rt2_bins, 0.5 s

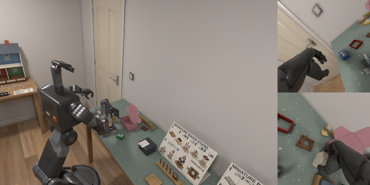R 504 -67 67, -6 -16 -99, 94 -33 0, 30, tips 15 15 124, 15 77 125, 6 44 64, -10 41 57, -21 40 52. L 477 301 168, 34 6 -94, -93 16 -33, 26, tips 15 -26 124, 24 -67 125, 7 -67 125, -10 -41 66, -21 -39 59. Base. Camera -549 -1102 1167, 72 52 -47, 62 -78 8

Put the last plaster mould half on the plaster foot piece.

0 139 156 190 140 114 195 215 128 128 128 128 128 128 128 128 128 128 129 127 128 129 127 128 128 136 128 128 128 187 128 128 128 128 128 128 128 128 128 128 128 128 128 128 128 128 128 128
